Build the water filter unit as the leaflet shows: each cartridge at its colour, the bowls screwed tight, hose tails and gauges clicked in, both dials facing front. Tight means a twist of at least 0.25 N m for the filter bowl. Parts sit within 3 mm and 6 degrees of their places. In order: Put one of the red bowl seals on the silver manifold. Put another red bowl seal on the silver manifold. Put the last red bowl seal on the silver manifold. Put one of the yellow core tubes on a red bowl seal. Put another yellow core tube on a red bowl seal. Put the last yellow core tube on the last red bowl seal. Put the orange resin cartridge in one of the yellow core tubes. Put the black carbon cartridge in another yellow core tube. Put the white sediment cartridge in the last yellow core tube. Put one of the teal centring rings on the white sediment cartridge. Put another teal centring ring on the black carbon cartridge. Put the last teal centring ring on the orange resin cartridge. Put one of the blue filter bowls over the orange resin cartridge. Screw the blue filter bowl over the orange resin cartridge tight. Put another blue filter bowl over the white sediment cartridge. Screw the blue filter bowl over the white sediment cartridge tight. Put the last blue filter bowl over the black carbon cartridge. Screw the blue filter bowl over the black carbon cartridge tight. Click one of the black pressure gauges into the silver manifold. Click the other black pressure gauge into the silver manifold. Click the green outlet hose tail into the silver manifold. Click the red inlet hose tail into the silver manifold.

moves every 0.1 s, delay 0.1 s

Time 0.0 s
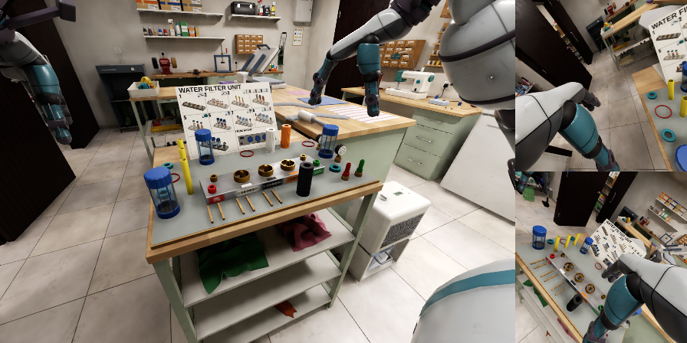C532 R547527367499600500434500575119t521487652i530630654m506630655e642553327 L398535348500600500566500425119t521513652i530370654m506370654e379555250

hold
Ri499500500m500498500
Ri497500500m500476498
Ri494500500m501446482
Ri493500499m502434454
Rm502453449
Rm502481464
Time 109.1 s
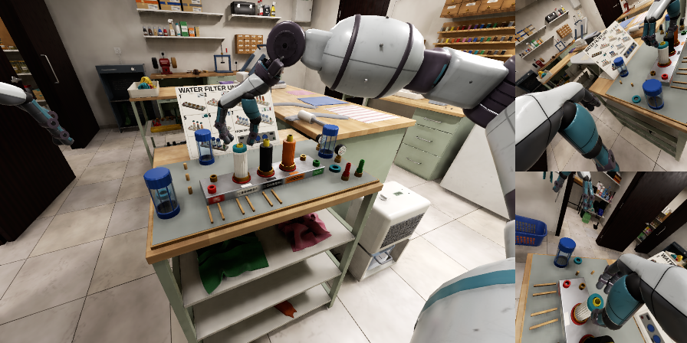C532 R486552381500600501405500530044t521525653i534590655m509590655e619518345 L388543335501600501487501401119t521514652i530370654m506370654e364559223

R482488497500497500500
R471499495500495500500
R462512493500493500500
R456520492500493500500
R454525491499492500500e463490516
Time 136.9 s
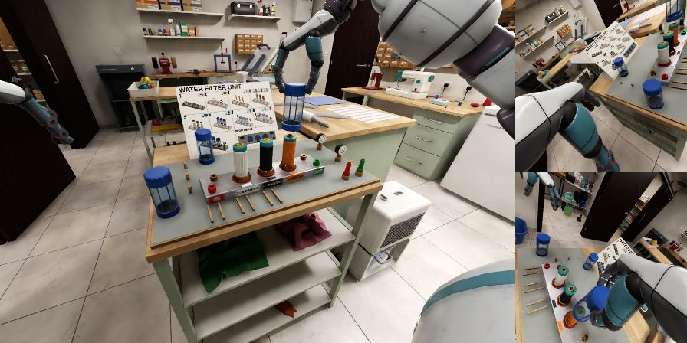C532 R526525399500600499411500547051t522522653i534594654m509594654e632526336 L388543335501600501487501401119t521514652i530370654m506370654e364559223

R500506500500500500500
hold
hold
R500500500
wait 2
R499503500
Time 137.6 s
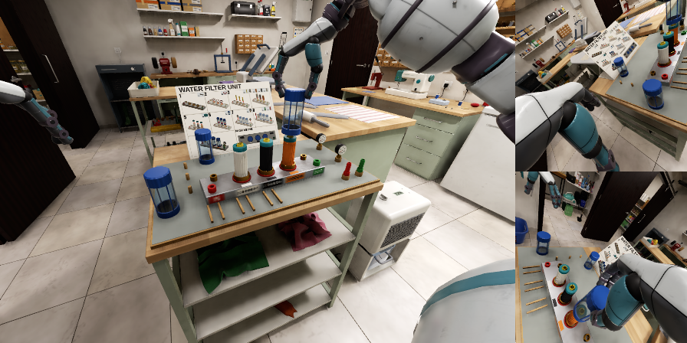C532 R526526399500600499411500547051t522522653i534594654m509594654e633527336 L388543335501600501487501401119t521514652i530370654m506370654e364559223

R499507500
R500510501
R501511501
R500516500
R500523499501500499500
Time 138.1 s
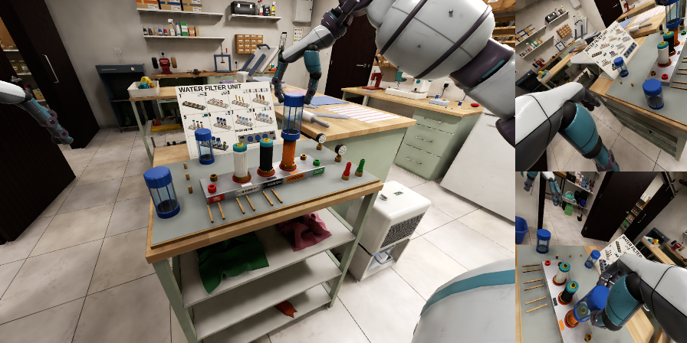C532 R526533399500600499411500547051t522522653i534594654m509594654e634530335 L388543335501600501487501401119t521514652i530370654m506370654e364559223

R499529499
R499531499
R499531499501500499500
R499528499
R500522499
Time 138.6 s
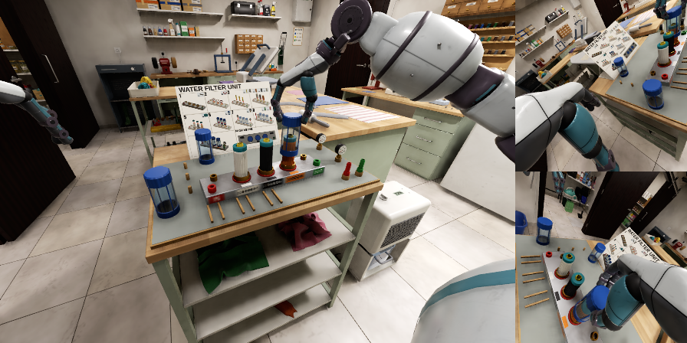C532 R526548399502600501411501547051t522522653i534594654m509594654e636537334 L388543335501600501487501401119t521514652i530370654m506370654e364559223

R500515499
R500508499
R500505500
R500502500
hold
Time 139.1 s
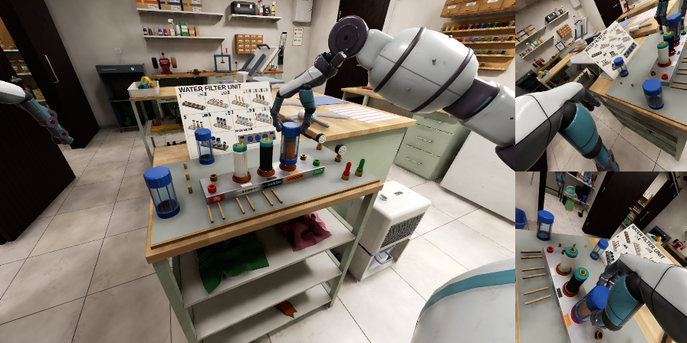C532 R526552399502600501411501546051t522522653i534594654m509594654e637540333 L388543335501600501487501401119t521514652i530370654m506370654e364559223

hold
R500500500
R500502500t503527494i498486498
R501504500
R501505500
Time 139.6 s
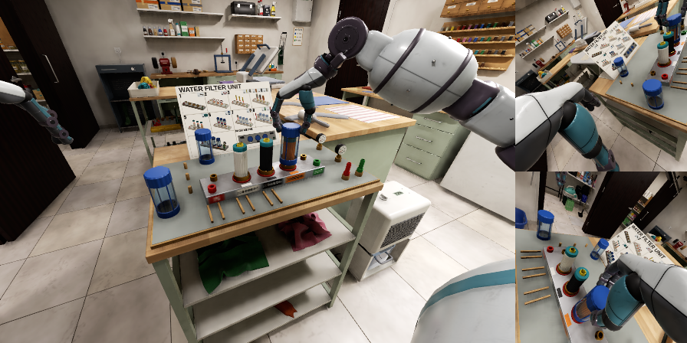C532 R526553398502600501411501546051t522523653i534594655m509594654e638540333 L388543335501600501487501401119t521514652i530370654m506370654e364559223

R500505500500502500500
R500504500500513500500
R500503500500525500500
R500503500501532500500
R500502500501533500500
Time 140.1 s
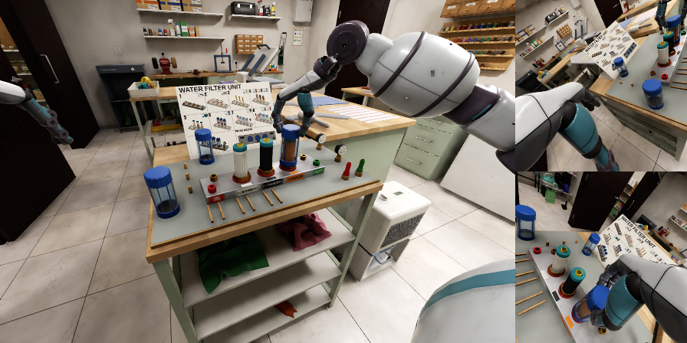C532 R526554399501600501433500574051t522523653i534594655m509595654e638542332 L388543335501600501487501401119t521514652i530370654m506370654e364559223

R500502500500533500500
R500502500500531500500
R500502500501520499500
R501502500501508499500
R501502501
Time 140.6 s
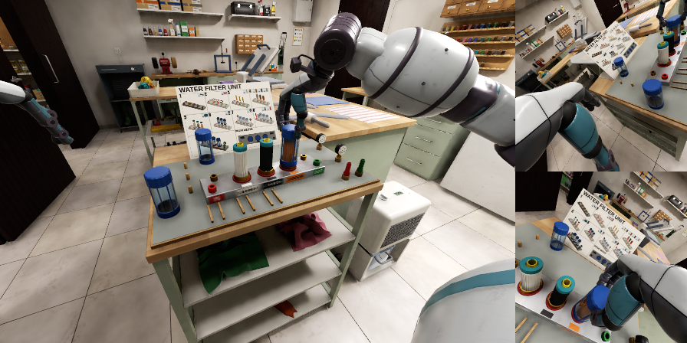C532 R526554398501600501462500593051t522523653i534595655m509595655e637538334 L388543335501600501487501401119t521513652i530370654m506370654e364559223

hold
R500500500500500500500t501520496i499489498m500490497
Rt500507499i499496499m500496499
Rt500499500i500501500m500501500
hold
Ri500501500m500501500
Rt500499500
Rt500497500i500503500m500503500
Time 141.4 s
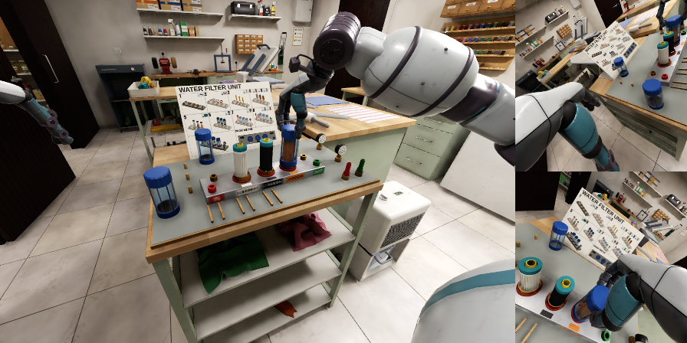C532 R526553398501600501462500592056t522520653i534597655m509597655e636538334 L388543335501600501487501401119t521514652i530370654m506370654e364559223

Rm500503500
R500499500
R500492500t500497500i500502500m500502500
R500485501t499497500i500501500
R500481502
R499483504
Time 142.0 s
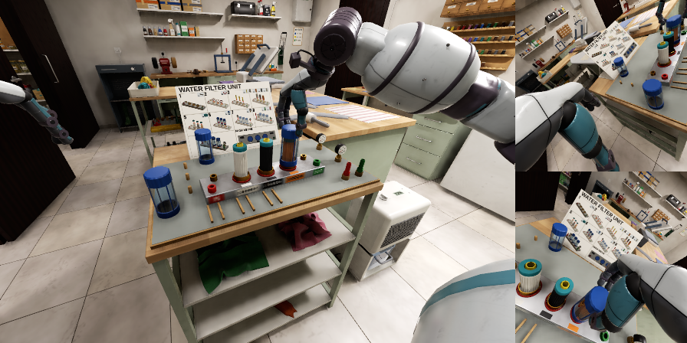C532 R526550399501600501462500593064t522516653i534600655m509600655e635535334 L388543335501600501487501401119t521514652i530370654m506370654e364559223

R497490511
R496497517499500501500
R496502517
R497504513
R498506506
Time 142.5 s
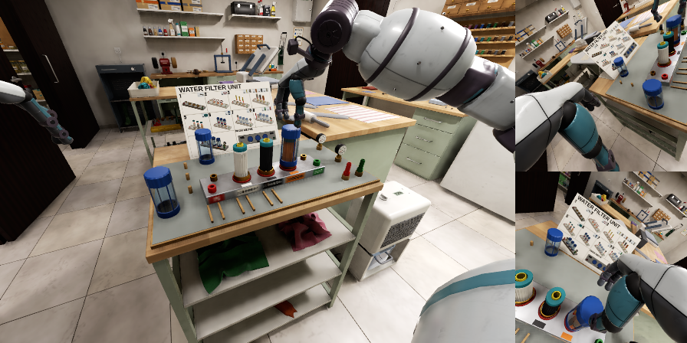C532 R524546405501600499462501592064t522515653i534600655m509601655e633530336 L388543335501600501487501401119t521514652i530370654m506370654e364559223

R500506502
R500505500
hold
hold
hold
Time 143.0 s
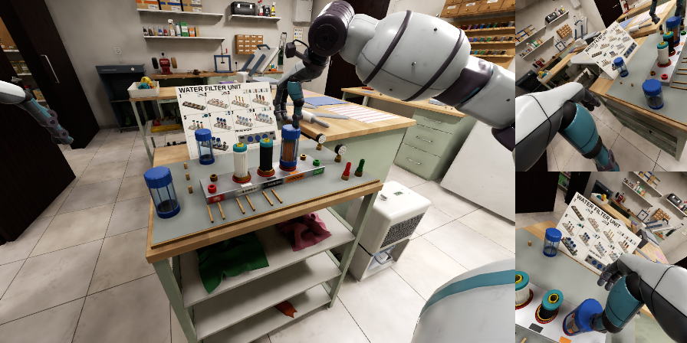C532 R524547406501600499462501592064t521516653i534600655m509601655e633530336 L388543335501600501487501401119t521514652i530370654m506370654e364559223

R498504500
R494504499
R491504499
R489504500
R488504503t504501501
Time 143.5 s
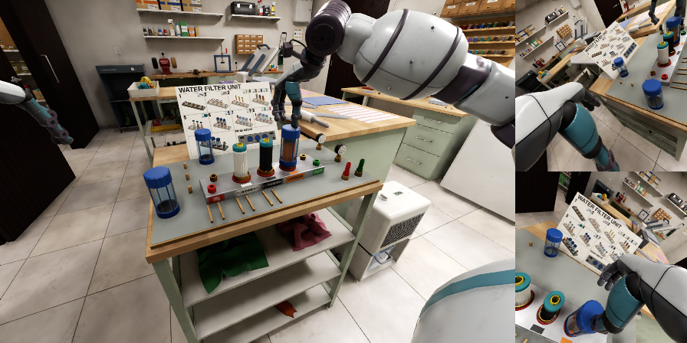C532 R522548406501600499462501592066t519514653i534600655m509601655e631527337 L388543335501600501487501401119t521513652i530370654m506370654e364559223

R489504506
R491504508t505503501
R493504509
R495504510t505506500
R497504511
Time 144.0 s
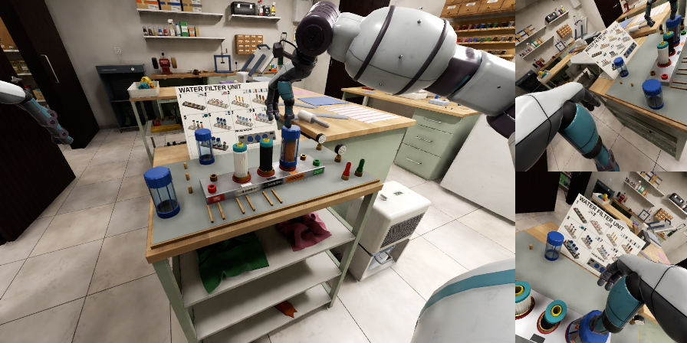C532 R517548409501600499462502592068t521512654i534600655m509601655e628523339 L388543335501600501487501401119t521514652i530370654m506370654e364559223

R499504512t504507500
R501504512t503507500
R504504511t502507500
R506504510t501508500
R508504509
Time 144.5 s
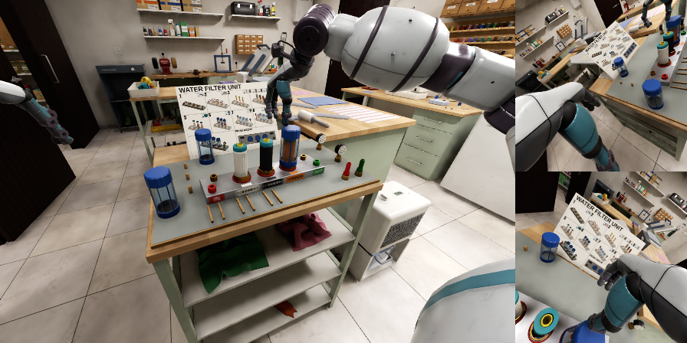C532 R518548414501600499462501592066t524514654i534600655m509601655e627522340 L388543335501600501487501401119t521514652i530370654m506370654e364559223

R510504508t499507499
R511504506t498506499
R512504503t497505499
R512504500t496504500
R512504498t495502500
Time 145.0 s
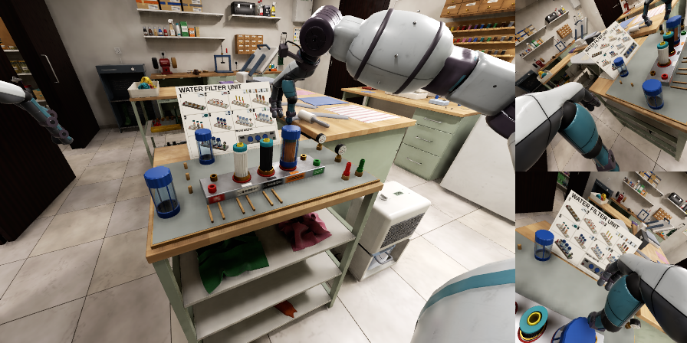C532 R523548416501600499462501592060t525520653i534600655m509601655e630525338 L388543335501600501487501401119t521514652i530370654m506370654e364559223

R510504496
R509504494t495498500
R508504492t496497500
R506504490t497495500
R503504489t498493501
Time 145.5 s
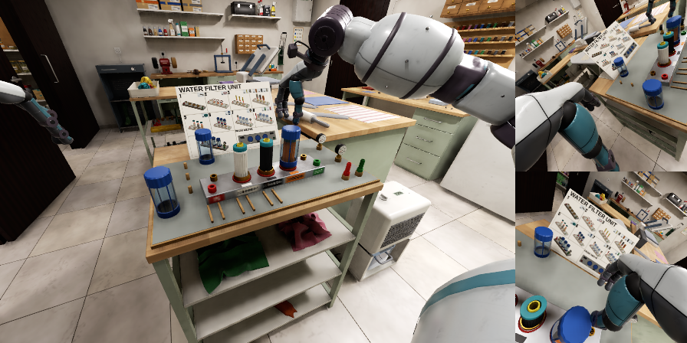C532 R527548413500600500462501593058t520522653i534600655m509601655e633530336 L388543335501600501487501401119t521514652i530370654m506370654e364559223

R501504489t499493501
R498504489t501492501
R496504489t503494500
R494504490t504495500
R492503492t505496500
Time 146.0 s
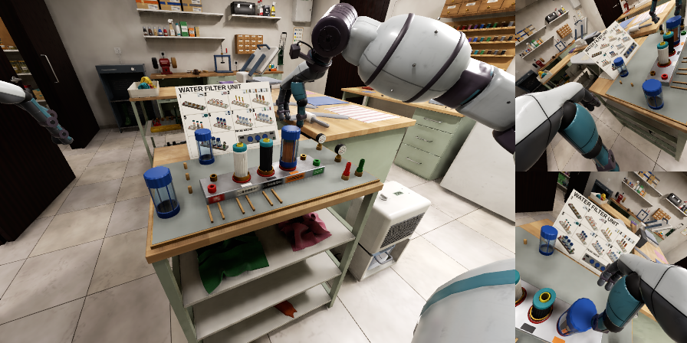C532 R526548407501600500462501592066t518514653i534600655m509601655e634531336 L388543335501600501487501401119t521514652i530370654m506370654e364559223

R490503494
R489503496t505499501
R489503498t505501501
R489504501
R489504503t504503500
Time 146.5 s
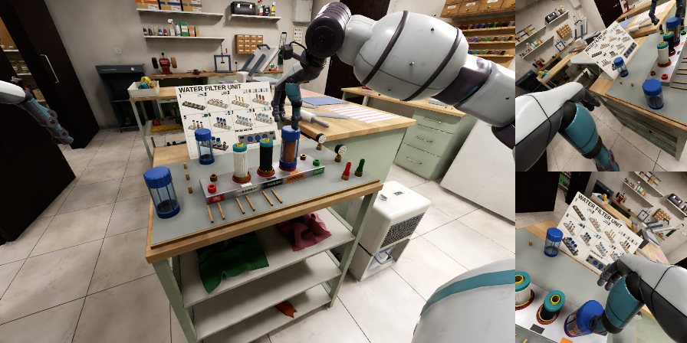C532 R521548406501600499462501592069t521511654i534600655m509601655e631527337 L388543335501600501487501401119t521514652i530370654m506370654e364559223

R489504505t504504500
R491504508t503505500
R493503510t503506500
R495503511t502507500
R497504511
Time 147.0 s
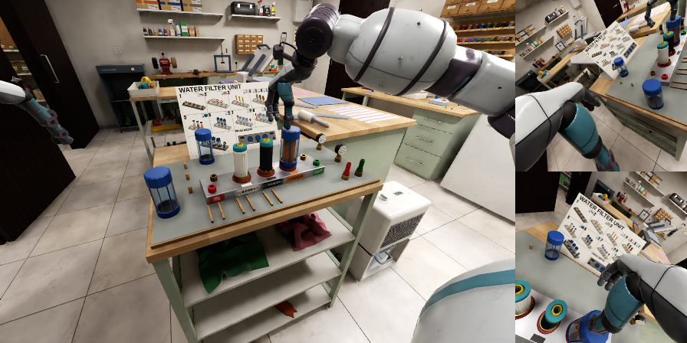C532 R517549409501600499462502592068t524512653i534600655m509601655e628522339 L388543335501600501487501401119t521514652i530370654m506370654e364559223

R500504512t500507500
R502504512t499507499
R504504511
R506504510t498506499
R508504509
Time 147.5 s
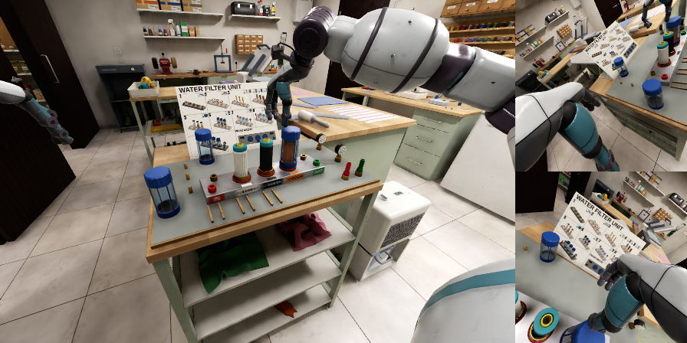C532 R518549414501600499462501592064t523516653i534600655m509601655e627521340 L388543335501600501487501401119t521514652i530370654m506370654e364559223

R510504507t498504500
R511504505
R512504503t497502500
R512504500
R512504498t496500501
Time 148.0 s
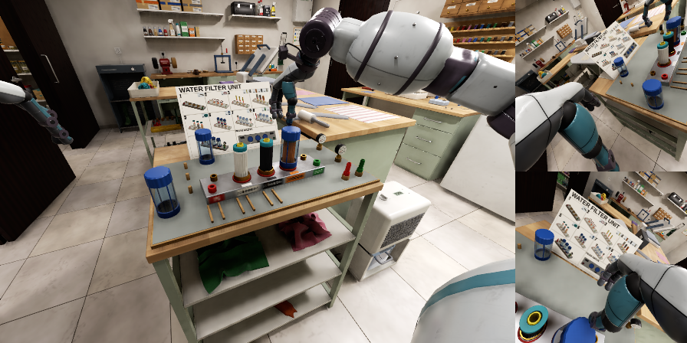C532 R523549416501600499462501593060t523520653i534600655m509601655e630525338 L388543335501600501487501401119t521514652i530370654m506370654e364559223

R511504496t496499501
R509504494t496497501
R507505492t497496500
R506504490t498494500
R504504489t500494500
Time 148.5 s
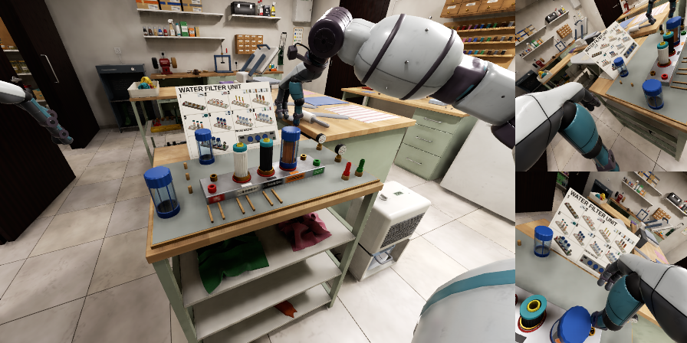C532 R527549413501600499462501593060t519520653i534600655m509601655e633530336 L388543335501600501487501401119t521514652i530370654m506370654e364559223

R501504488t501493500
R498504489t502494500
R495504489t503495500
R493503491t504496500
R492503492t505498501
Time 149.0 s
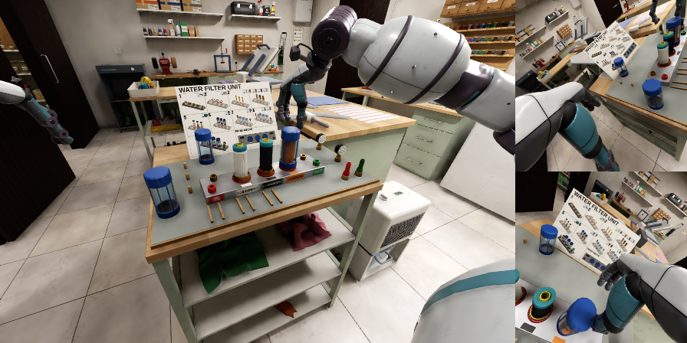C532 R526549407501600499462501592067t518513653i534600655m509601655e634531336 L388543335501600501487501401119t521514652i530370654m506370654e364559223

R491503494t505499501
R489503496t505501501
R488504498t505502500
R488504501
R489504503t504504500
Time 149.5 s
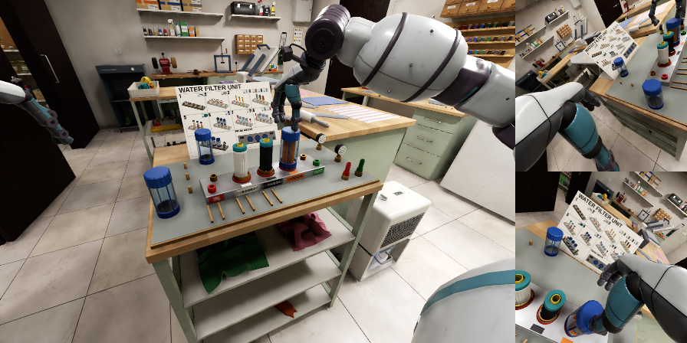C532 R521549406501600499462501592069t522511653i534600655m509601655e632527337 L388543335501600501487501401119t521514652i530370654m506370654e364559223

R490504506t503505500
R491504508
R493504509t502506500
R495504511t501507500
R497504512t501507500
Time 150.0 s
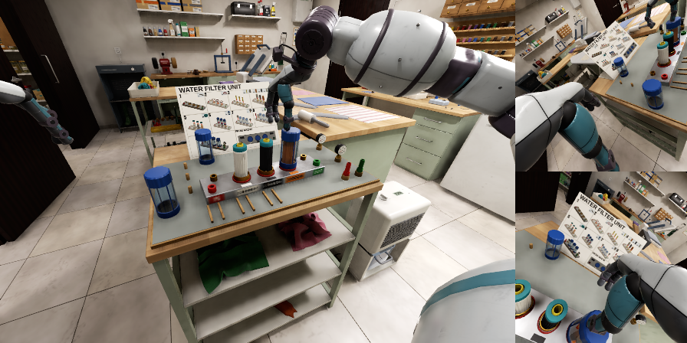C532 R517550409501600499462502592067t524513653i534600655m509601655e628522339 L388543335501600501487501401119t521514652i530370654m506370654e364559223

R500504512t500507500
R502504512t500507500
R503504509t499506500
R502504505t498506500
Rt498505500
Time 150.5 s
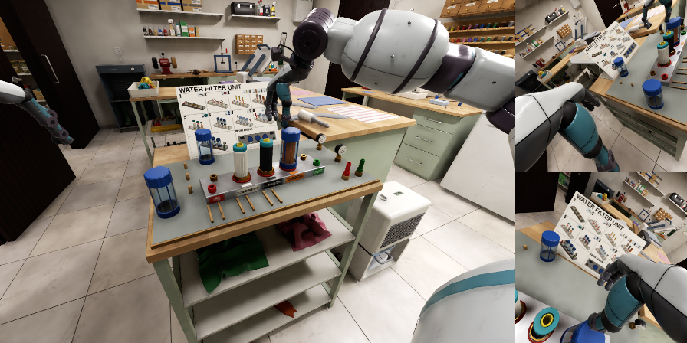C532 R517550414501600499462501592064t523516653i534600655m509601655e627521339 L388543335501600501487501401119t521513652i530370654m506370654e364559223

hold
hold
Rt498503500
R502504503
R505504506
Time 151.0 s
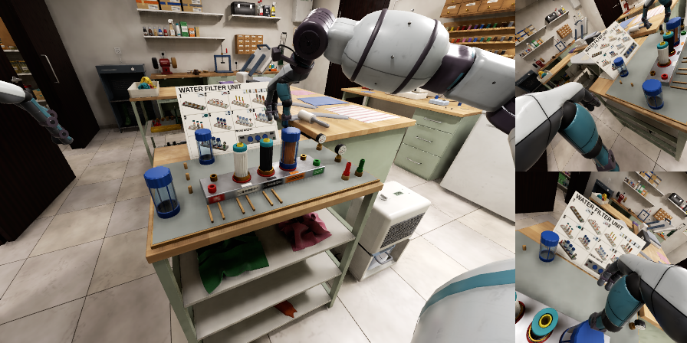C532 R517550414501600499462501592063t522517653i534600655m509601655e627521339 L388543335501600501487501401119t521514652i530370654m506370654e364559223

R508504508
R510505507t498502500
R511504505
R512504503
R512504500t498500499
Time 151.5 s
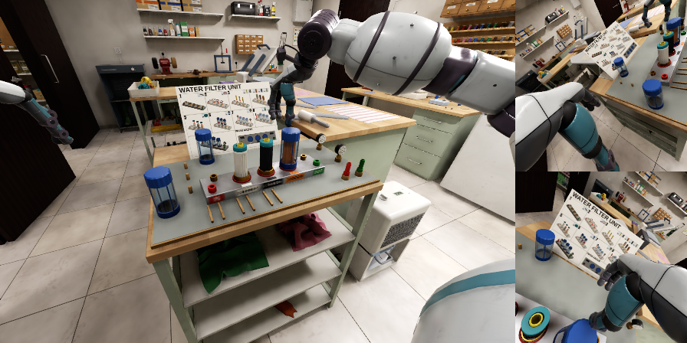C532 R521550416501600499462501593062t522518654i534600655m509601655e629524338 L388543335501600501487501401119t521514652i530370654m506370654e364559223

R512504498
R511504495t497498500
R510504493t497497500
R508504491t497496500
R505504490t498495500
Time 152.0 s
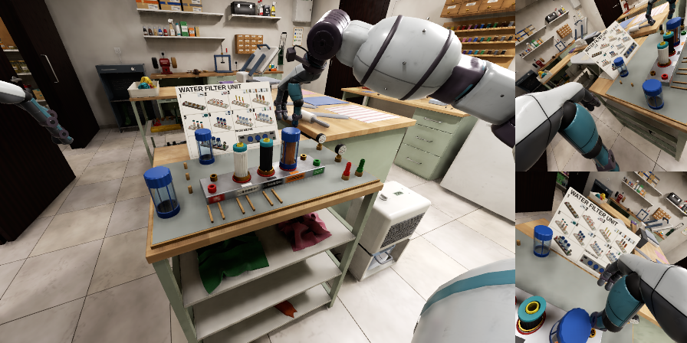C532 R527550414500600500462501593061t520519653i534600655m509601655e633530336 L388543335501600501487501401119t521514652i530370654m506370654e364559223

R503504489t499494501
R501503489t501494501
R498504489
R496504490t503496500
R494504491t504497500
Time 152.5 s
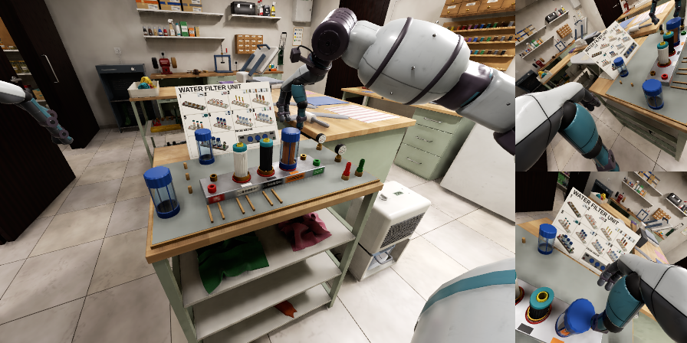C532 R527550409501600500462501592065t518515653i534600655m509601655e634532335 L388543335501600501487501401119t521514652i530370654m506370654e364559223

R492503492
R490503494t505499501
R489503496t505500501
R488503498t505502501
R488504500t504503500
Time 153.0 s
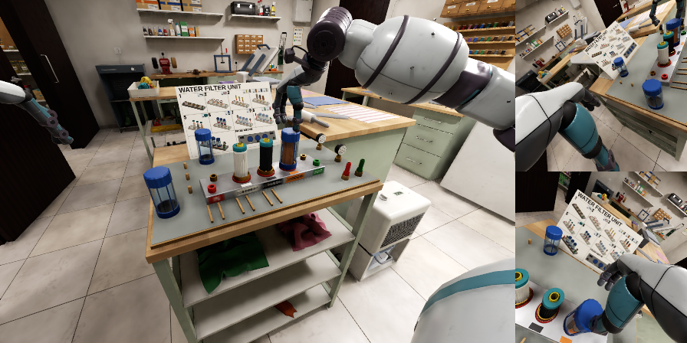C532 R523550406501600499462501592069t520511654i534600655m509601655e632528336 L388543335501600501487501401119t521514652i530370654m506370654e364559223

R489504503t504504500
R490504506t504505500
R492503508
R493503509t502506500
R495503511t501507500
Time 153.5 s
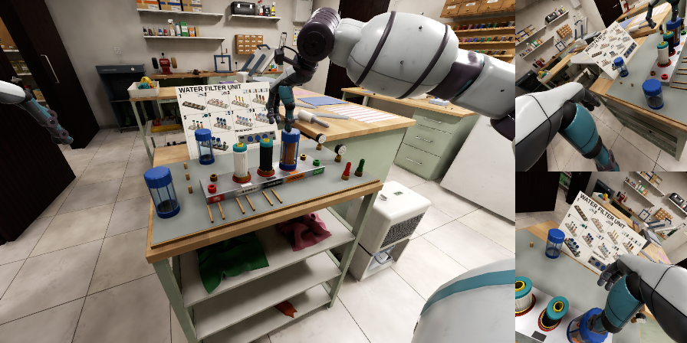C532 R517550408501600499462501592068t523512654i534600655m509601655e629523338 L388543335501600501487501401119t521514652i530370654m506370654e364559223

R497504512
R499504510t500507500
Rt499508499
Rt499508499
Rt498508499
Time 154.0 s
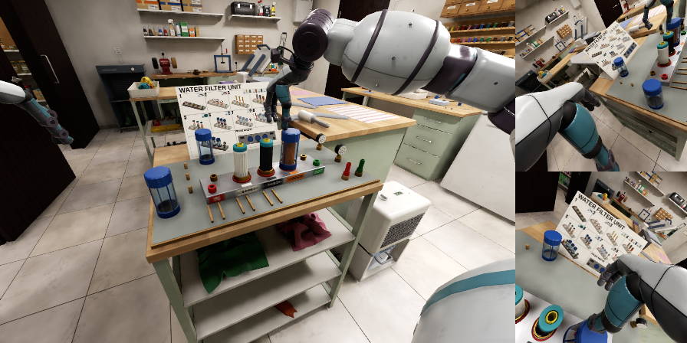C532 R517550412501600499462501592065t523515653i534600655m509601655e628521339 L388543335501600501487501401119t521514652i530370654m506370654e364559223

Rt498507500
R500499501500500500500t498503500i500504500m500503500
R500495501501499500500t498502500m500504500
R502493498502497501500t499497500
R505495493501494501500t499495500
R509498488501489500500t500495500
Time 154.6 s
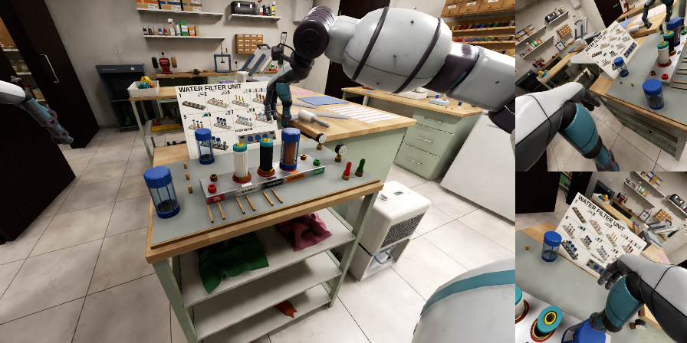C532 R518548410500600500458500591068t521515653i534604655m509604655e629523338 L388543335501600501487501401119t521514652i530370654m506370654e364559223

R512499484501485500500
R514500483500483500500t500498500
R514501482500482500500
R512501484500484500500
R510501487499487500500
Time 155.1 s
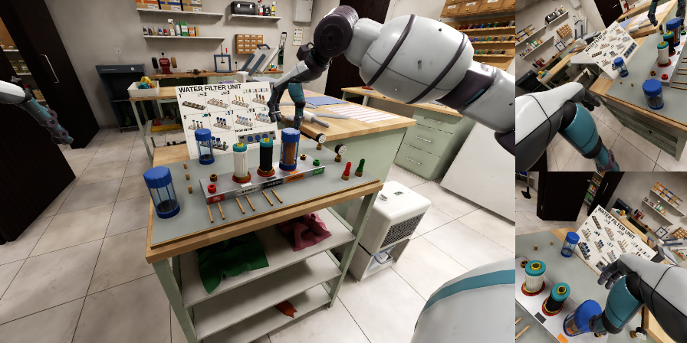C532 R524549402500600502434499575072t521512653i534604655m509604655e636536334 L388543335501600501487501401119t521514652i530370654m506370654e364559223

R507503490499490500500t500501500
R504507494499494500500t500505500i500498500m500498500
R502513497499497500500t500502500
R501516500t500502500
R500517500t500507500i500496500m500496499
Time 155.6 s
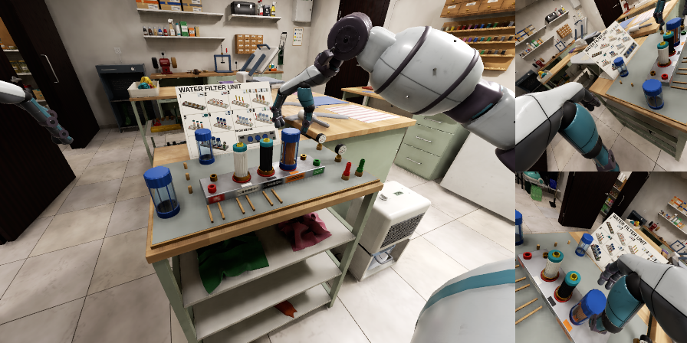C532 R526552399500600501427499568067t521515653i534602655m509603655e638543332 L388543335501600501487501401119t521514652i530370654m506370654e364559223

R500515500t500502500i500497500m500497500
R500510500t500504500
R500505500t501509499i499495499m500495499
Rt500499500i500499500m500499500
Ri500499500m500499500
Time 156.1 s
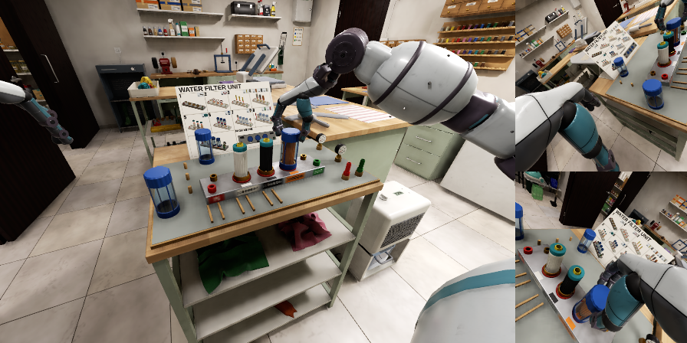C532 R526557399500600501427500568056t522521653i533597654m509597654e639545331 L388543335501600501487501401119t521514652i530370654m506370654e364559223

Ri500497501m500497501
Ri500495500m500495500
Ri500495500m500495500
Ri500499500m500495500
Rt500505500i500498500m500498500
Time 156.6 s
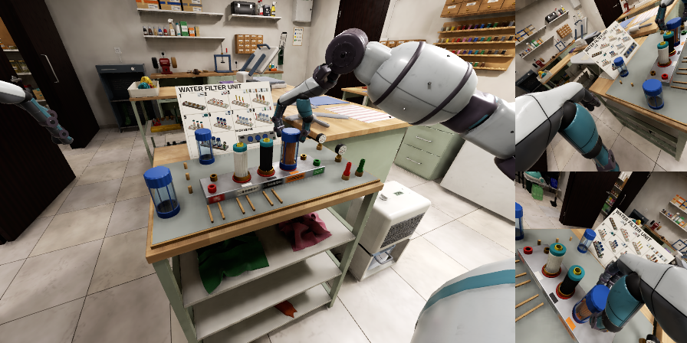C532 R526558399500600501427499568054t521519653i534594655m509593655e639545331 L388543335501600501487501401119t521514652i530370654m506370654e364559223

Rt501515498i499493499m500494498
R501500500500501500500t502525496i499488498m499490497
R500500500500508500500t502527495i499486497m499487496
R500499500500515500500t502527495i499484497m499486496
R500499500500520500500m500486496
R500499499501521500500
R501499499501521500500
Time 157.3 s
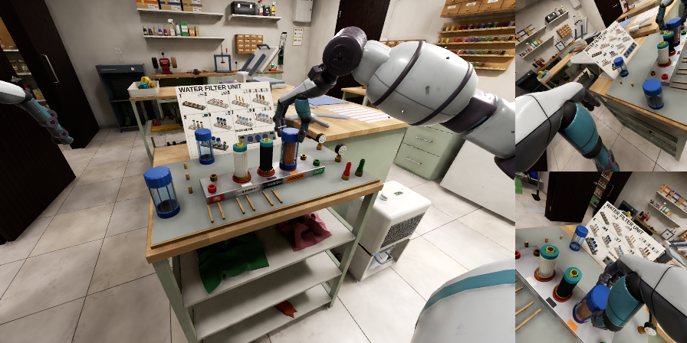C532 R526558399500600500443500582050t518521653i535592654m509592654e638544332 L388543335501600501487501401119t521514652i530370654m506370654e364559223

R501499499500520500500t508527494
R500500500500499500500t511527495m499485496
R501500500
Rt513527495
hold
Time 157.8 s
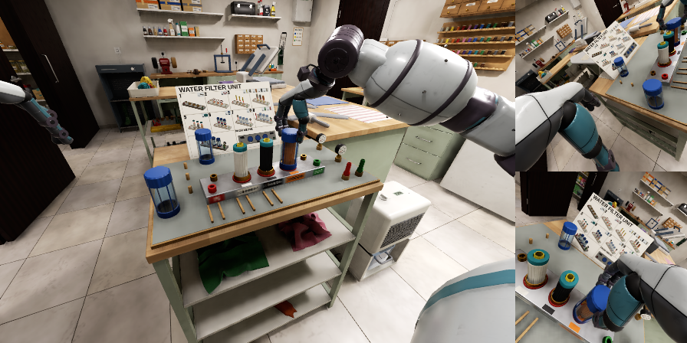C532 R526558399499600501450499587050t518522653i535592655m509592654e638543332 L388543335501600501487501401119t521514652i530370654m506370654e364559223

hold
Rt509525496i497487498m499487497
Rt504511499i498494499m499494499
Rt500499500i500500499m500499500
Ri500501500m501500500
Rt501499500m500501500
Ri500501500
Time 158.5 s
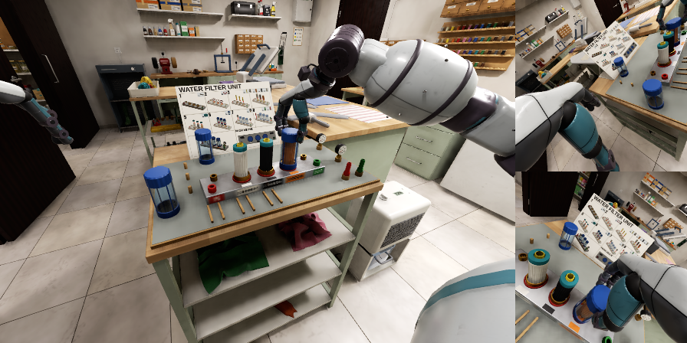C532 R526558399500600501451499587054t518520653i536594655m509594655e638543332 L388543335501600501487501401119t521514652i530370654m506370654e364559223

Rt501498500i500501500m500501500
R500500500t501496500i500505500m500504500
Rt502497500i499505500m500505499
Rt502499500i498503500m500503499
Rt502501500m500501500
R500492500t502498500i499503500m500503500
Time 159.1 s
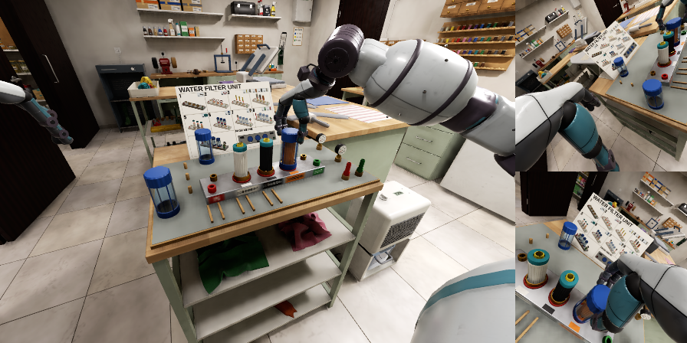C532 R526558399500600501451499587062t520517653i534599655m509599654e638543332 L388543335501600501487501401119t521514652i530370654m506370654e364559223

R500482500
R497474501i500502500
R492472502
R481476506500499500500t500497500i500503500m500503500
R470482510500497500500
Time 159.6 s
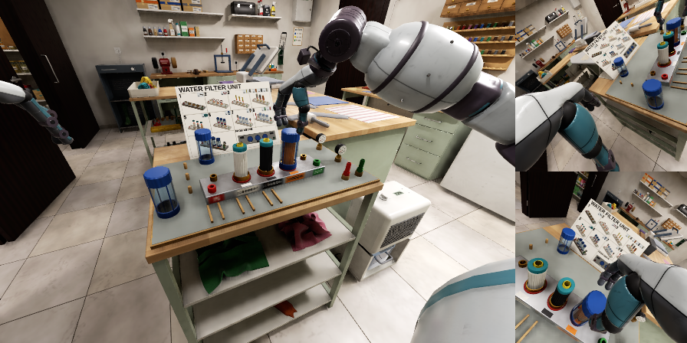C532 R524547400500600501451499587067t521515653i534602655m509602654e635532335 L388543335501600501487501401119t521514652i530370654m506370654e364559223

R459491514500496500500i500502500
R453497516500496500500
R450502517500496500500e465457516
R449503517500496501500
R449504517500496501500
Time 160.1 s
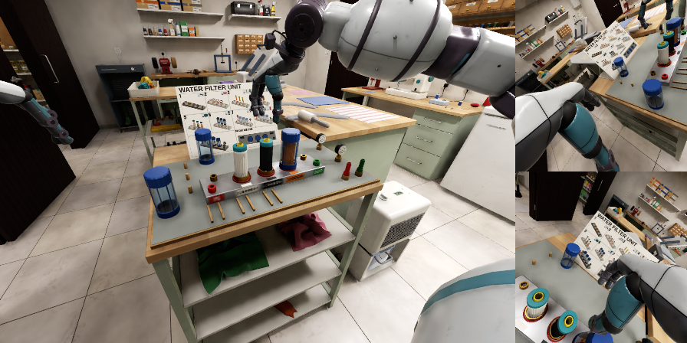C532 R502544407501600500445500583072t521512653i534604655m509604654e618508342 L388543335501600501487501401119t521514652i530370654m506370654e364559223

R450504517501496501500
R450504517501496501500
R450504517501496501500
R449504517500496501500
R449504517500497501500e452489514
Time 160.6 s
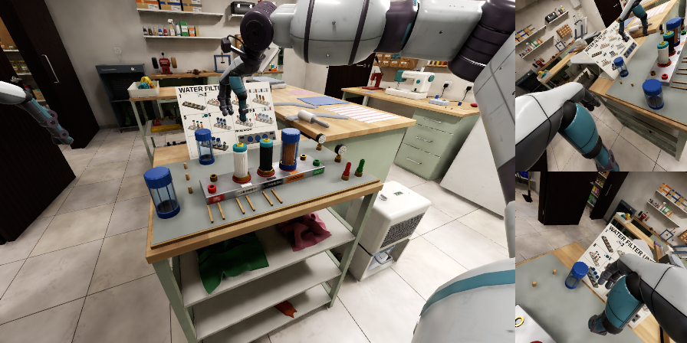C532 R473546416501600499439501579072t521512653i534604655m509604654e594494349 L388543335501600501487501401119t521514652i530370654m506370654e364559223

R451506517501497501500
R453509516501496501500
R461513513
R471518510501498501500
R484521507
